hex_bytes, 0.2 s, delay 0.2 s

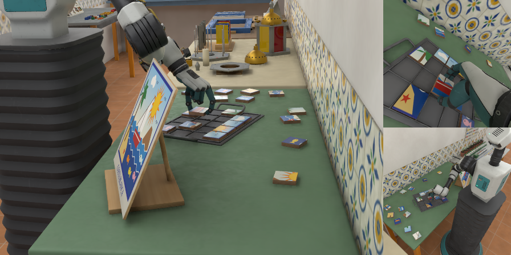R 8 491 1717, 0 100 2, 89 1 -46, 51, tips 16 12 124, 24 78 126, 6 79 125, -11 43 56, -22 41 51. Base. Camera 1341, -1 31 95, 100 4 0

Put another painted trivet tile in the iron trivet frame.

8008008008008008009F2800800800800800800800800800800800800800800800800800800
